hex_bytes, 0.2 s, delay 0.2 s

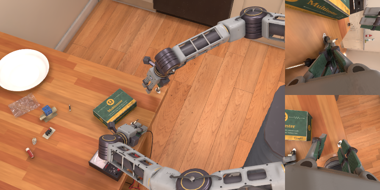R 28 1342 1007, -22 94 25, 83 5 55, 46. L -25 1411 837, 48 56 68, 26 -83 50, 0. Camera 1429, -1 82 58, 100 1 0

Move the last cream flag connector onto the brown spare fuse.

73D5F17ED81573A7A09618008007FF800800800FFF
